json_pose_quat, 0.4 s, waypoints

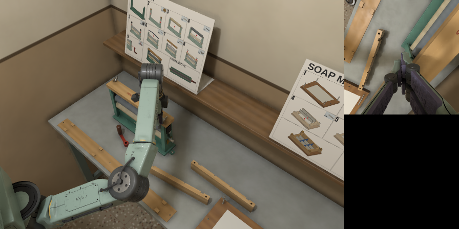R 752 94 1042, 1 -1 -100, 65 76 0, 0. Base. Camera 423 -563 1911, 34 57 -75, 84 -54 -2
{"arm": {"position": [0.752, 0.094, 1.042], "rotation": [0.003, 0.345, 0.939, -0.002], "gripper": 0.000}, "base": [0.000, 0.000, 0.000]}

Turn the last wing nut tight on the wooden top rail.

{"arm": {"position": [0.774, 0.126, 1.042], "rotation": [-0.001, 0.345, 0.939, 0.000]}}
